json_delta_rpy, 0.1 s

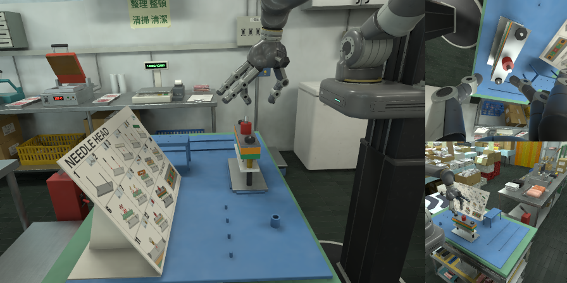R 394 57 283, 10 -19 -98, 96 27 4, 58, tips 0 -41 176, 30 125 157, 0 40 178, -30 124 157. Base. Camera 541 902 458, 1 -94 -35, -100 0 -3

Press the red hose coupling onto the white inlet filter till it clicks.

{"arm": {"position": {"x": -7.0, "y": -0.1, "z": 7.5}}}
